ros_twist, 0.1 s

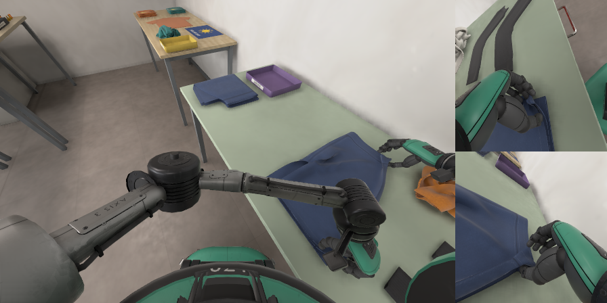R 460 -597 834, 34 5 -94, 93 14 34, 37, tips 15 21 124, 21 73 125, 4 73 125, -12 73 122, -28 75 109. L 157 -269 830, 9 10 -99, 69 71 14, 37, tips 15 -21 124, 21 -72 125, 5 -74 126, -12 -73 122, -27 -75 110. Base. Head 0 46. Camera 129 0 1299, 61 0 -79, 0 -100 0

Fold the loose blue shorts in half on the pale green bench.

right_twist: {linear: {x: -0.007, y: -0.006, z: 0.002}, angular: {x: 0.00, y: 0.00, z: 0.00}}
right_gripper: {position: 0.037}
right_thumb: {thumb_x: 0.000, thumb_y: 0.000, thumb_z: 0.000}
right_index: {index_x: 0.000, index_y: 0.000, index_z: 0.000}
right_middle: {middle_x: 0.000, middle_y: 0.000, middle_z: 0.000}
right_ring: {ring_x: 0.000, ring_y: 0.000, ring_z: 0.000}
right_little: {little_x: 0.000, little_y: 0.000, little_z: 0.000}
left_twist: {linear: {x: -0.006, y: -0.007, z: 0.004}, angular: {x: 0.00, y: 0.00, z: 0.00}}
left_gripper: {position: 0.036}
left_thumb: {thumb_x: 0.000, thumb_y: 0.000, thumb_z: 0.000}
left_index: {index_x: 0.000, index_y: 0.000, index_z: 0.000}
left_middle: {middle_x: 0.000, middle_y: 0.000, middle_z: 0.000}
left_ring: {ring_x: 0.000, ring_y: 0.000, ring_z: 0.000}
left_little: {little_x: 0.000, little_y: 0.000, little_z: 0.000}
cmd_vel: {linear: {x: 0.000, y: 0.000}, angular: {z: 0.00}}
head: {pan: 0.00, tilt: 0.00}
